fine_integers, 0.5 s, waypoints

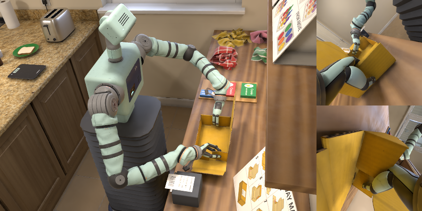R 495 -130 42, 89 4 -45, -4 100 0, 0, tips 13 34 104, 18 43 105, 4 43 104. L 454 97 30, 0 -9 -100, -1 100 -9, 4, tips 14 -35 102, 19 -51 104, 3 -51 104. Base. Camera 590 -1094 1162, -27 72 -64, 96 26 -11
49520,-12959,4174,-420,20317,288,0,1336,3362,10381,1774,4324,10483,389,4315,10418,45350,9740,3035,-131,31379,-1447,373,1422,-3468,10150,1915,-5061,10443,336,-5142,10399,0,0,0

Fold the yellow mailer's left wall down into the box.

49555,-12907,3874,-428,20139,278,0,1623,6033,8947,1581,2532,9517,414,3631,10023,45352,9486,3204,-142,31424,1045,0,1624,-5469,9247,1715,-3357,9741,434,-4342,10188,1,6,-1
